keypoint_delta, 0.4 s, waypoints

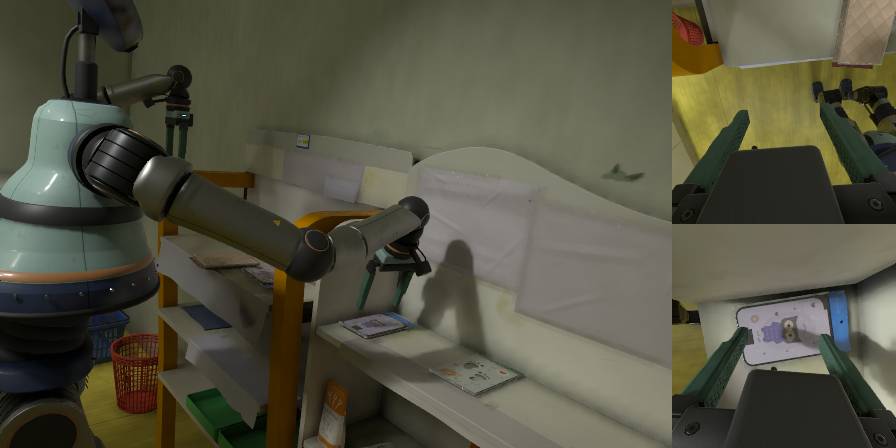R 136 357 1064, -14 94 32, 90 -1 44, 80. L -446 136 1455, 0 100 0, 63 0 -78, 80. Camera 1321, 2 18 98, 99 -11 0

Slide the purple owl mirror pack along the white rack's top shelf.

R505537504498500500500503496 L500500500
